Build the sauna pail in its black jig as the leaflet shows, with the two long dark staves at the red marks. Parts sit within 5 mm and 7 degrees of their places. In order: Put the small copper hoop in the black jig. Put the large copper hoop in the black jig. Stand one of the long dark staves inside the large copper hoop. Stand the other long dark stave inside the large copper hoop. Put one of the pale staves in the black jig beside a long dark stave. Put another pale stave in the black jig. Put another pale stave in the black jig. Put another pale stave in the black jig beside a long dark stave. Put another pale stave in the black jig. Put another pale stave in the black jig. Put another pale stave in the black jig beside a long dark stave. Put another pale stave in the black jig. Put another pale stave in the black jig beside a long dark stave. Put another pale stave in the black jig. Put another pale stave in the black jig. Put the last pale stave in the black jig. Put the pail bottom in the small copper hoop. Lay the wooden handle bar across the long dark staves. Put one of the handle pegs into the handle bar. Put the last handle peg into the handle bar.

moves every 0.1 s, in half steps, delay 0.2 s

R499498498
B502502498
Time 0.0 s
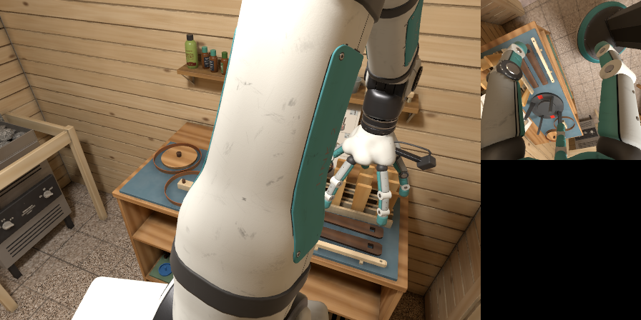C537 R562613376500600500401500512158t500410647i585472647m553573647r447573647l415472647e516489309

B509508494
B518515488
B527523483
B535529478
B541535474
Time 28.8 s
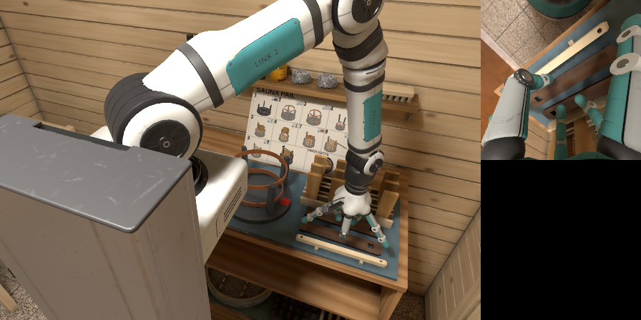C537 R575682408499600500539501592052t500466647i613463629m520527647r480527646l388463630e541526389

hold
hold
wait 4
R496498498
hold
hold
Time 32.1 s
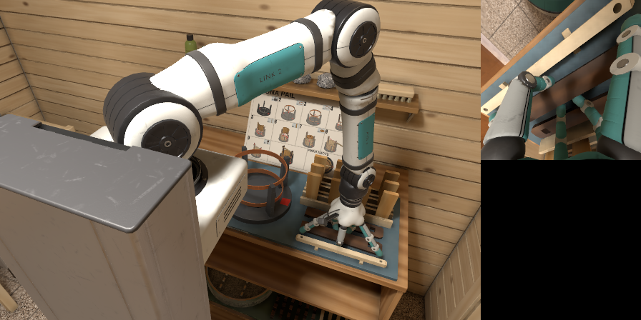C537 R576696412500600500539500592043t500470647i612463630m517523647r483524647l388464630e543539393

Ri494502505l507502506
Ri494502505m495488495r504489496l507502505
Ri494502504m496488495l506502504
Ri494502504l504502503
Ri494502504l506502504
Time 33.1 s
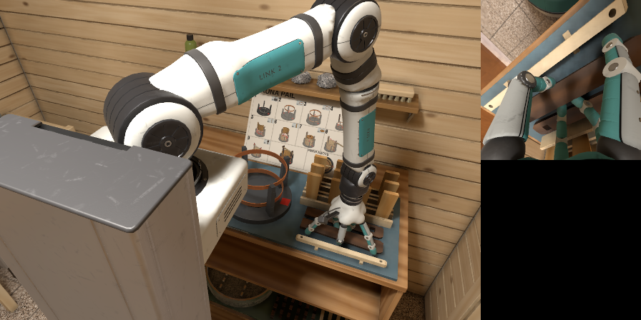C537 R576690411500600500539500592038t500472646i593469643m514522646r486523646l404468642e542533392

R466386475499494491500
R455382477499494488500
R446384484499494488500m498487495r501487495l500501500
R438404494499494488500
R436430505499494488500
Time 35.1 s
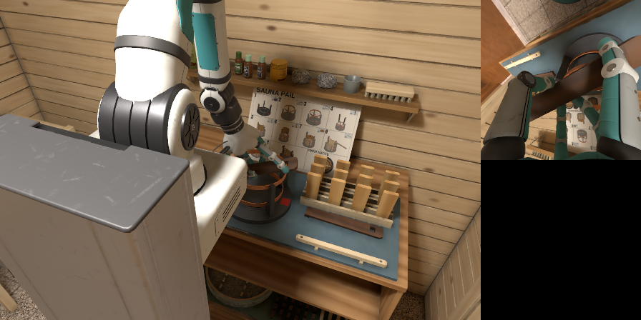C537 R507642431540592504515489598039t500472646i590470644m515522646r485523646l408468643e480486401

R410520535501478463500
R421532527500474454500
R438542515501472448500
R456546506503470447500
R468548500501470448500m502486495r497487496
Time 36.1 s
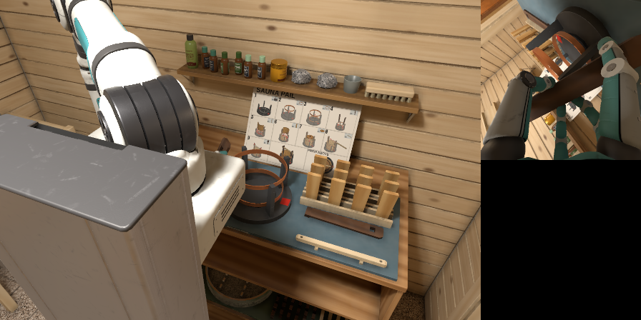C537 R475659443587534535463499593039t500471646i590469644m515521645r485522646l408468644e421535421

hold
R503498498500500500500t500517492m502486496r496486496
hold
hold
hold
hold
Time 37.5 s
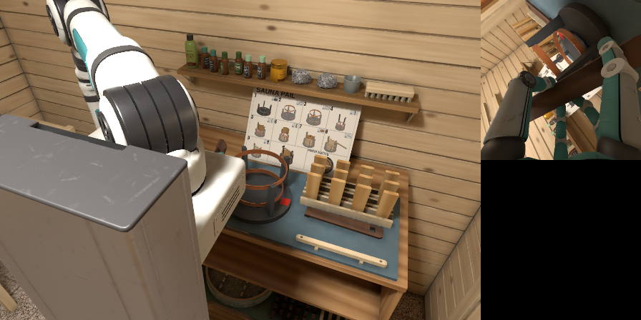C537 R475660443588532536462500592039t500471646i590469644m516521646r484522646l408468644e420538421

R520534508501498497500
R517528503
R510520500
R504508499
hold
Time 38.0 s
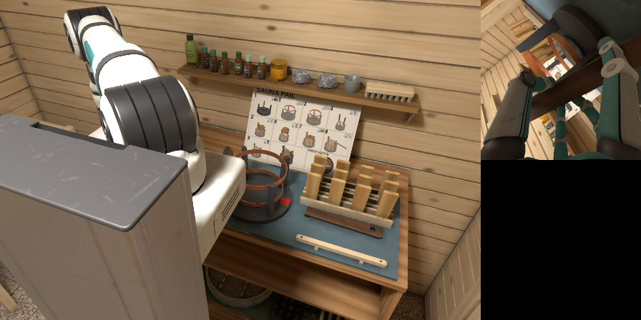C537 R480669445588530537461501592039t500471646i590469644m516521646r483522646l408468644e423548426

hold
R502500499t500515493m501489496r498489496l502502501
R502502499t500506498i500501500m500495499r499496499l501501500
Rt500499500i500499500m501500500r499500500l500500501
R503498498i501500500m501500500l500500501
Rt500499500i500501500m501500500r499500500l501501501
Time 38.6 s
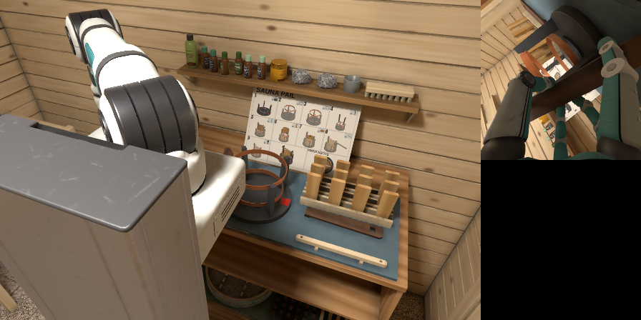C537 R480669445588529537461501592040t500471646i590469644m516522646r483523646l408468643e423549426

Ri500501500m501500500r499500500
Rt500498500m502501500r498502500l502501501
R498496497t500494500i505499498m505506500r495505500l495500497
R487492492t500494500i511498494m506507500r495506500l490499494
R477486487501502502500i516496490m504506500l487498492
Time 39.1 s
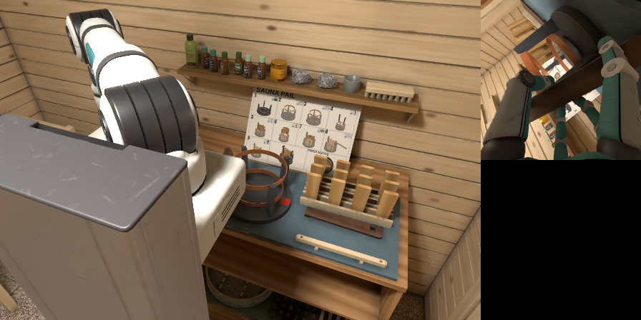C537 R480669445588530537461500592044t500469646i591469644m517524646r482525647l408468644e423549426

R471470486503510508500i515496489m501503500r499502500l488497491
R473452489503522519500i511497491l491497492
R484436494504534531500i507498494l493498494
R496424498505542540500l494498495
R503420501506546544500
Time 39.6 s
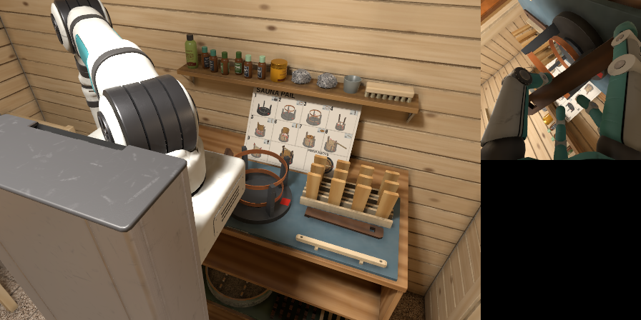C537 R474663443588535531469496595058t500463647i608465633m522530646r478530647l394465635e420539422

R504418499507548546500i501500499
R508420502507552546500
R512424504506554549500
R522434507506556552500
R531446510507558553500
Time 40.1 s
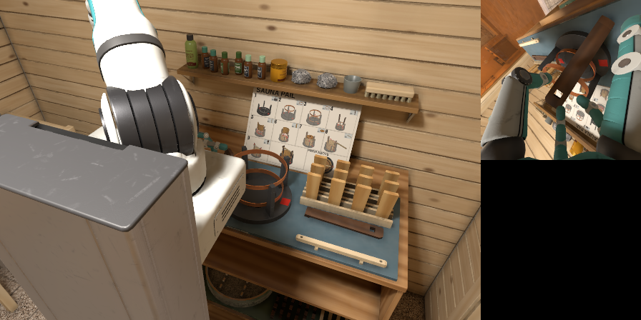C537 R474644442574568499514487598058t500463647i612463629m522530646r478530647l387463629e440504415

R541462514508560555500
R549476515508560555500
R556490518508558555500
R558500518508558555500
R556504518508552550500
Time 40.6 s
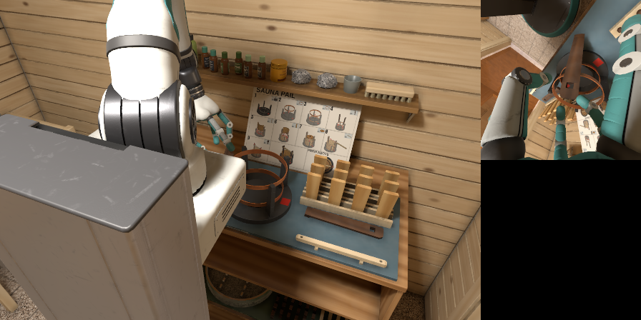C537 R482632445518596477570504571058t500463647i613463629m522530646r478530647l387463629e472487403

R549504515508546543500
R536502510507534532500
R524500503505522521500
R513498501502512511500
hold
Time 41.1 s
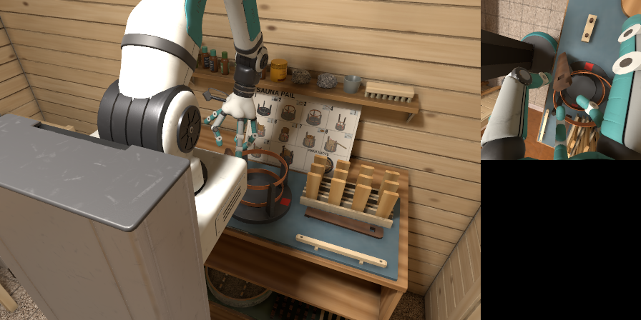C537 R493633450474595485586530541058t500463647i613463629m522530646r478530647l387463629e488490404

hold
R501500497500500500500
hold
R501498497
hold
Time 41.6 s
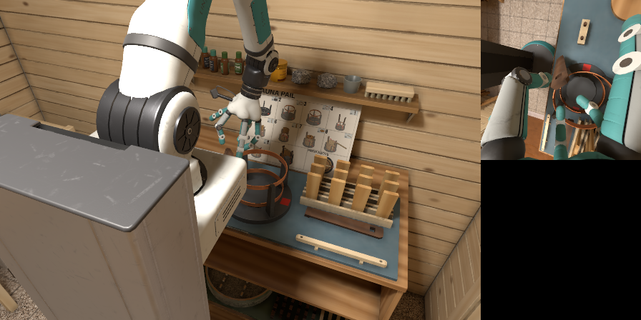C537 R494633450469594487587534536058t500463647i613463629m522530646r478530647l387463629e491491404

hold
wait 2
R497510495t500503500m499498500r502498500
R493522493t500505500m498496500r503496500
R490528492
R489530491t500505500m497496500r503496500
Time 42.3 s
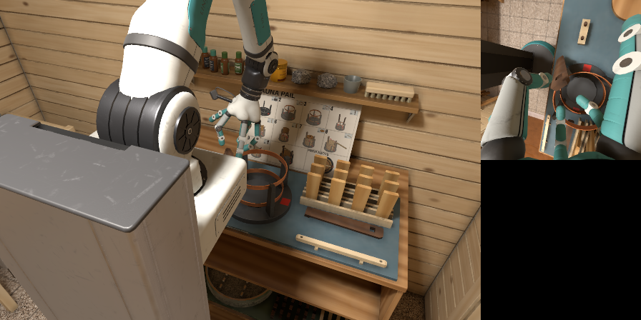C537 R493636450469594487587534536054t500466647i613463629m521529646r479529647l387463629e491492405

R489528491t500505500m497497500r503496500
R490522492t500505500m497497500r503496500
R495512496500500500500t500505500m497496500r503496500
Rt500505500r503496500
Rt500505500m498496500r503496500
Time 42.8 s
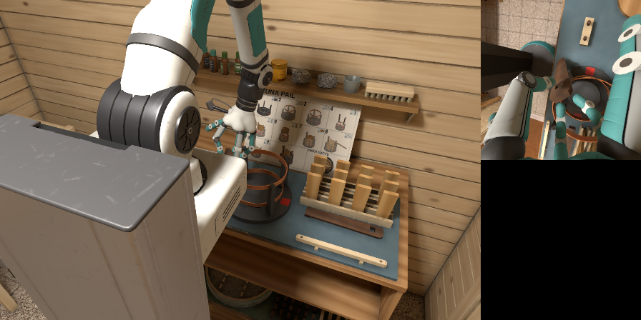C537 R491642448469594487587534536040t500473647i613463629m517524646r483523647l387463629e492495409

R502498496t500505500m497496500r503496500
Rt500505500m497496500r503496500
Rt500505500m497496500r503496500
Rt500505500m497496500r503496500
Rt500505500m497496500r503496500
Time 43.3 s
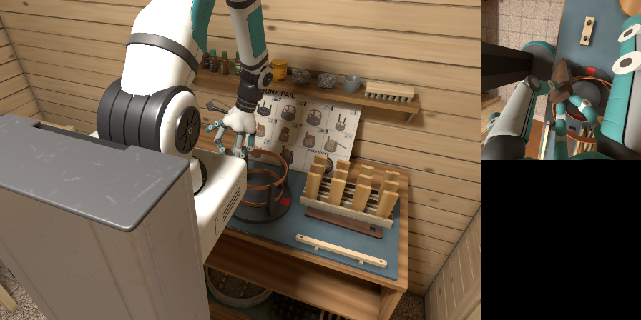C537 R491642448469594487587534536027t500480647i613463629m514519647r487518647l387463629e492495409

Rt500505500m497496500r503495500
Rt500505500m497496500r503495500
Rt500505500m497496500r504495500
Rt500500499m497496500r501499499
Rt500503498m499498499r502497498
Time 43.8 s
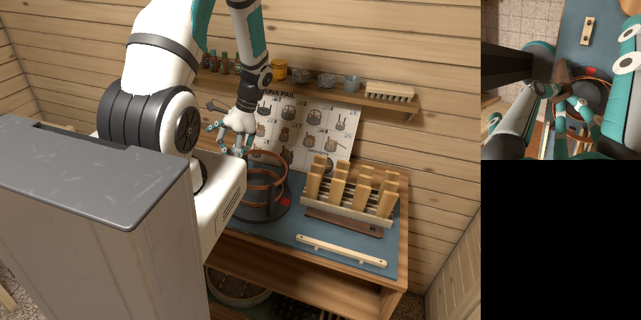C537 R491642448469594487587534536014t500487647i613463629m510514647r491513648l387463629e492495409

Rt500512493i497501502m495492494r506490493l502501502
Rt500524485i495501504m489485488r512482487l504502504
R498492497t500531476i494502505m485478481r516476480l506502505
R494480494t500529477i494502505m487479482l506502505
R490462492500498500500i494502505r514476481l506502505
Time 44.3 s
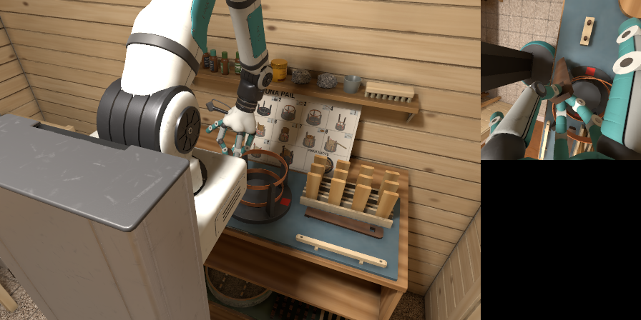C537 R491642448469594487587534536009t500489646i608465632m506512645r493511646l391465633e491495408

R487438492503494498500i494502504m488479484l506502505
R486414493507490493500t500528478i494502504m489479484r513476481l506502505
R487394495508482487500i494502504
R488384496509478484500i494502504
R489382498512476485500i494502504
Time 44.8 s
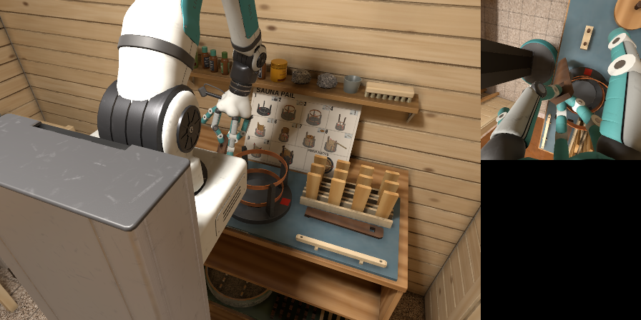C537 R487623447475596489585527545008t500489646i600467639m506511645r494511646l399468640e483482395

R496390498512470485500i494502503m489478484r512475481
R512406499511456488500i494502503
R527432501510442493500i495502503m490478484
R544464501508432497500
R554488505506426498500
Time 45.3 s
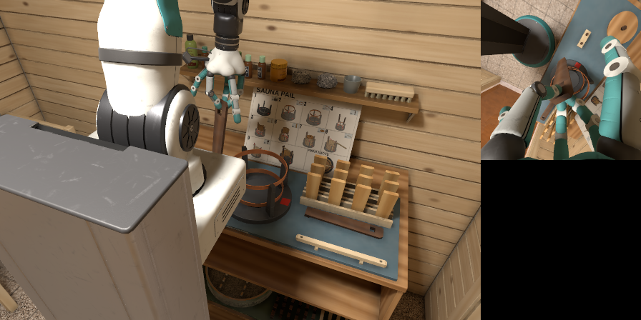C537 R488598448490599494570512571008t500489646i592470643m506511645r493511646l400468640e475473376

R557498505504424499500
R555500503506422501500
R555498503507424500500
R557498502506424498500i499500500m491478484r511474481
R557498502506424498500
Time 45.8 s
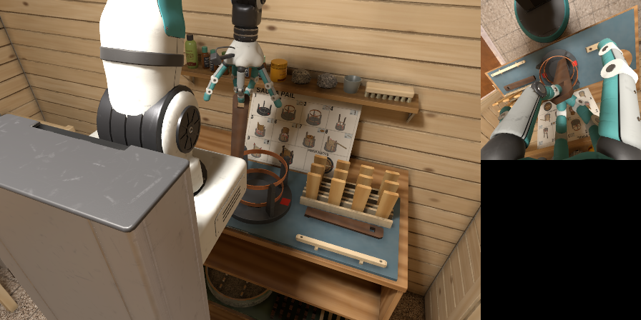C537 R503596449495600495500505600008t500489646i590471645m506511645r493511646l400468640e478473376

R554498502507424500500
R554498502507422500500
R554504502506424498500
R554518502506426498500
R550534502504434499500
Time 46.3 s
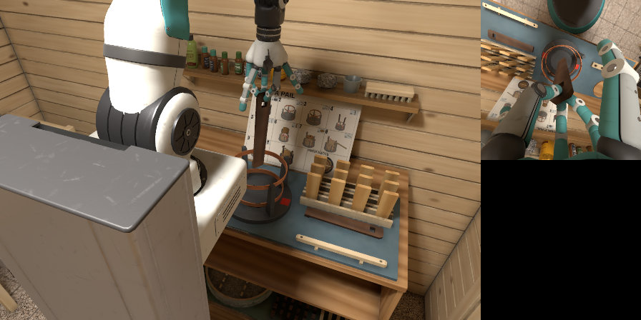C537 R517596450497600498439500580008t500489646i589471645m506511645r493511646l400468640e481474377

R537554501504448499500
R526560499504464499500m492477484r510474481
R515548497502478499500
R508530497502488499500
R503512498
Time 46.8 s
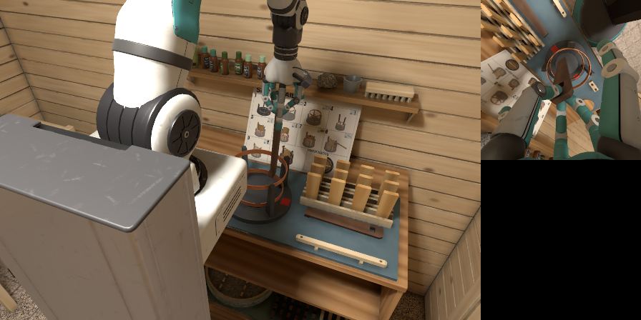C537 R528608452498600500409498542008t500489646i589471645m507511645r493511646l400468640e489478385

hold
hold
Rm493477485r509473481
hold
hold
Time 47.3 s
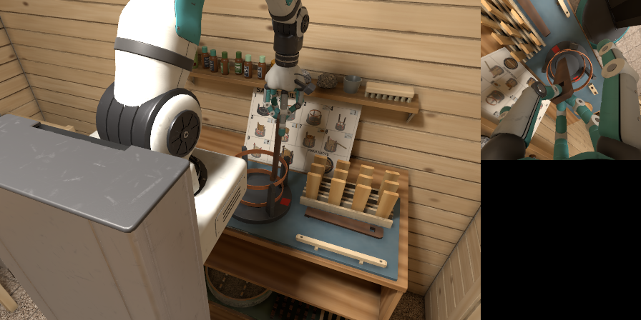C537 R528611451498600501408498538008t500489646i589471645m507511645r493511646l400468640e490480387

R502512496
R507528496500498500500
R511546495502498499500
R513556494
R513550491502498499500
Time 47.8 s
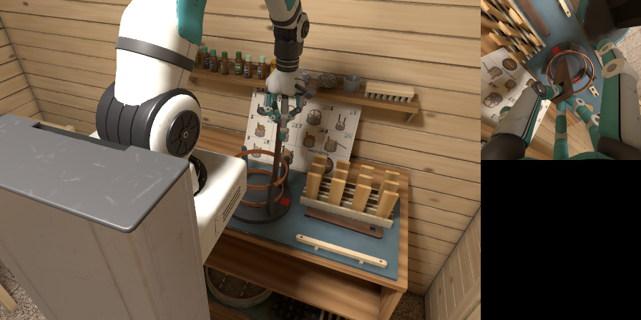C537 R529615451498600501407498538008t500489646i589471645m507511645r493510646l400468640e492481388

R514538493t500529477m494478485r508473481
R516530492501500502500
R515526490502500503500
R512522492502500503500
R508520494502500503500
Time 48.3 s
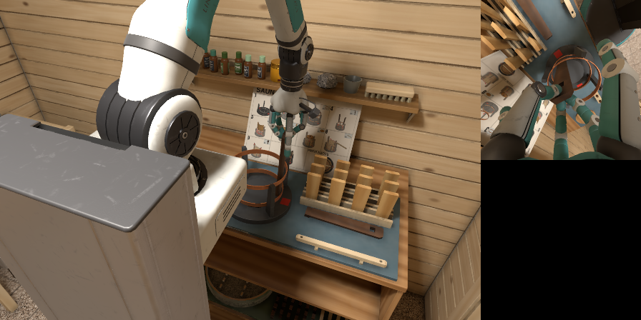C537 R533628450498600502407497537008t500489646i589471645m507511645r493510646l400468640e499487395

R507520496m495478486
R507520496502500503500
R507518496
R508512494502500503500
Rm496478486r507473482
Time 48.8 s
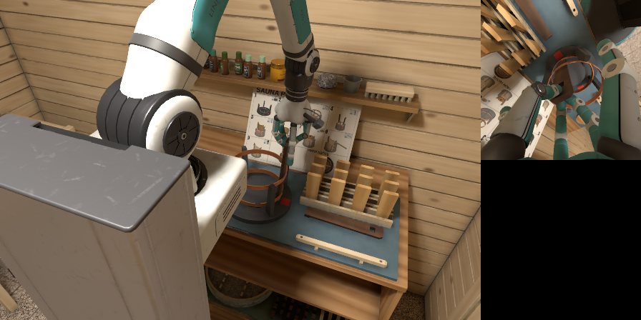C537 R535634449495600503407494537008t500489646i589471645m507511645r493510646l400468640e503490397

R502500496501500502500
hold
R499498498
hold
hold
R499498498
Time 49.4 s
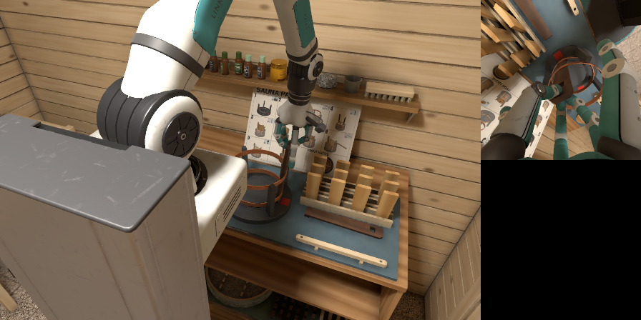C537 R536635449493600504407492537008t500489646i589471645m507511645r493510646l400468640e504491397

R498498497
hold
R499498498m497478487r506473482
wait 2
Rt500516490m496490494r505487492
R501500497t500501500m499500500r501500500
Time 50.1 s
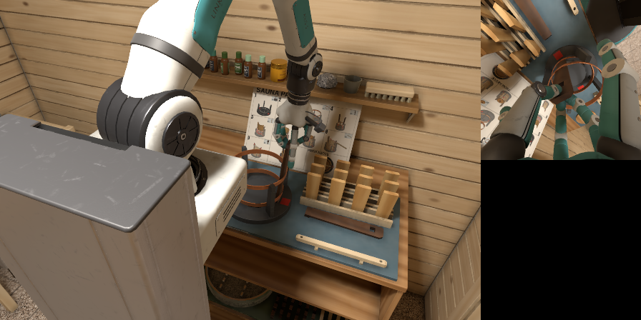C537 R536635449493600504407492537009t500488646i589471645m507511645r493511646l400468640e503491397

Rt500499500m501500500r499500500
R499498498m501500500r499500500
R499498498t500500499m501500499r499500499
R501494497t500500499m501501499
R502480496t500496499i502499499m504504499r496504499l499500499
R507464493500502500500t500490499i512496494m507508500r494508500l493498495
R524458479500512500500t500487499i516495491m508510501r492510500l490497492
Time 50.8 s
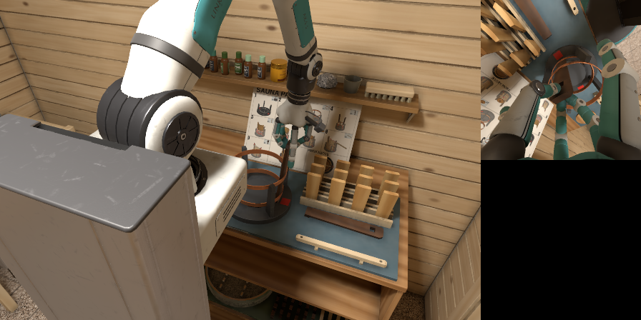C537 R536634449493600504407492537014t500486647i589471645m508513645r492512646l400468640e503490396

R541464465498524501500t500487501i513496492m508510502r493510501l492497493
R547492449497542499500t500489501i512496491m508510502r493509501l493497494
R543522439496560498500t500490501i510497492m507510501r493509501l495498495
R539540437496568498500t500490500m507510500r493509500
R537542436497570499500t500489500i504499496m507510500r493509500
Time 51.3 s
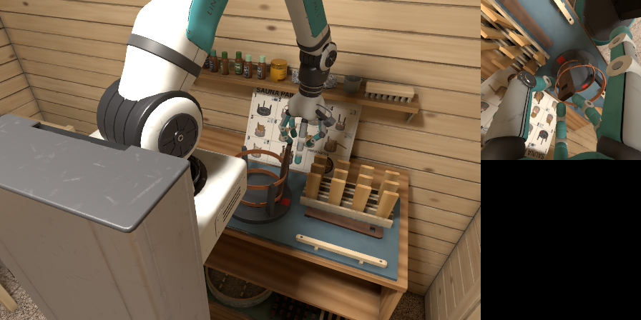C537 R543628442494600504416493553044t500470646i605466636m518525646r483524646l391465633e504487390

R537542436497570499500t500489500m507510500r493510500l496499496
R538546438494568499500t500489500m507510500r493510500l496499496
R541554443494566499500t500489500m507509500r493509500
R546560450496564498500m504505500l496499496
R549570457496560498500m502502500l496499496
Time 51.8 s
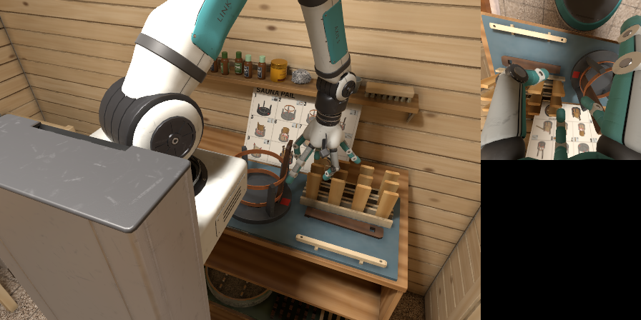C537 R554639425497600504466496594078t500453647i612464629m528539647r473537647l390465632e513491387

R554578466496554498500
R558586475496550498500
R558590482498544497500
R548590492499532498500
R536582500499522498500
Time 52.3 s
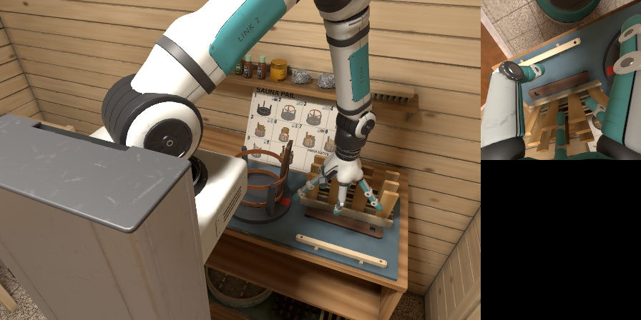C537 R568660415499600501520500598092t500446647i613464629m532544647r468543647l390465632e529507389

R521564505499512498500
R510542508
R503520505
R498504501502500499500
hold
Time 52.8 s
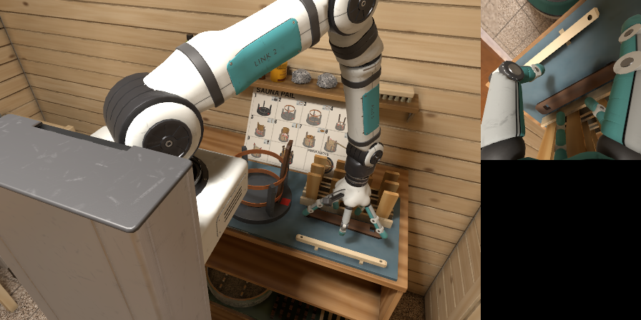C537 R577680415499600499538501593092t500446647i613464629m532544647r468543647l390465632e539526392

hold
R499498498
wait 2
Rt500518501m511515499r490515499
Rt500510505m508511501r492511501
Rt500510505r494509501
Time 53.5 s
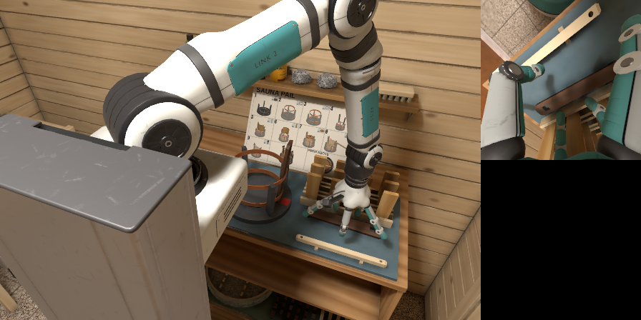C537 R577681415500600500538500593092t500446647i613464629m532544647r468543647l390465632e539526392

Rt500514502m504505501r496505501
Rt500519499m504505501r496505501
Rt500522496m504505501r496505501
Rt500517495m504505500r496505500
Rt500511497m504505500r496506500
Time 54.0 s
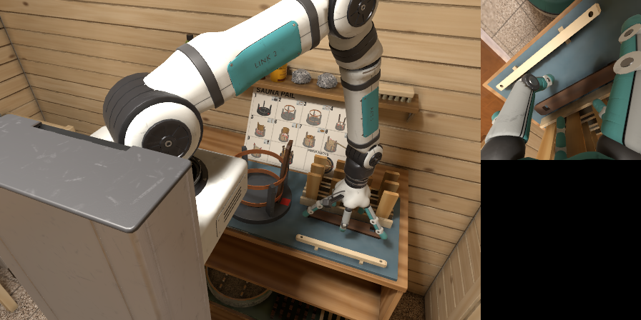C537 R577681415500600500538500593098t500475650i613464629m543559648r457559648l390465632e539526392

Rm504505500r496506500
Rm504505500r496505500
Rm504505499r496506499
Rm504506499r496506499
R499500498m504506498r496506498
R499506498
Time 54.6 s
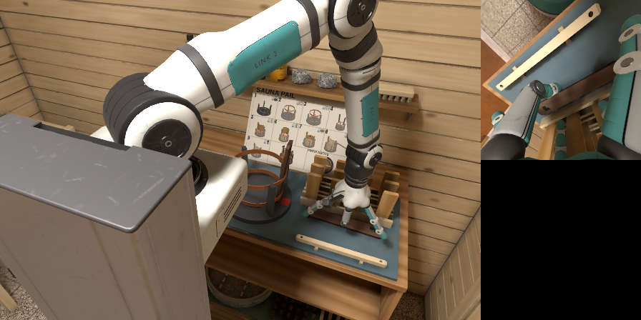C537 R577681415500600500538500593106t500486647i613464629m550568648r450568648l390465632e539526392

R500514500
R500524500
R500530500
R500526500
R500518500
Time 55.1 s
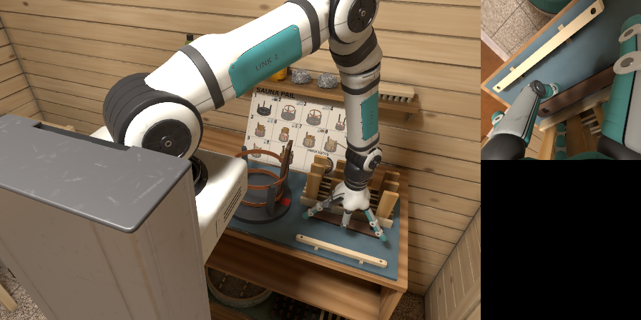C537 R577685415499600500538500593114t500486647i613464629m553573646r447573646l390465632e541531393

R497508499
R497502499
hold
hold
R498508497499502498500
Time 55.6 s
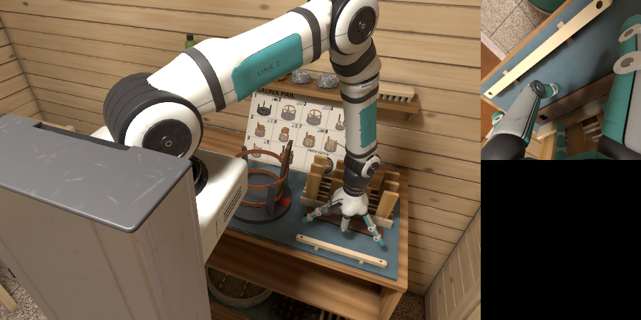C537 R578689415500600500538500593114t500486647i613464629m553573646r447573646l390465632e541533393

R498516497
R500516500
R501512504
R499512503
R500508500
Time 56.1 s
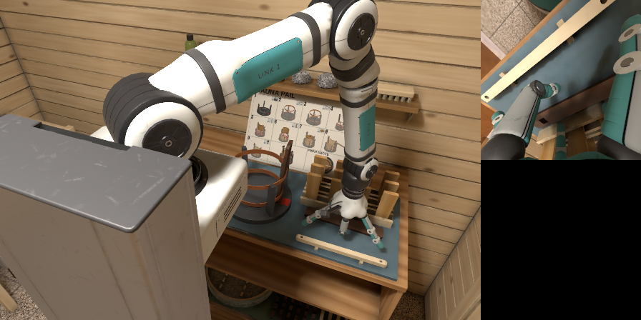C537 R578692416500600499539500592114t500486647i613464629m553573646r447573646l390465632e542537394

R499508498
R499508498
R497506495m499499501
R494502492498500501500r501498501
R493498486495500503500
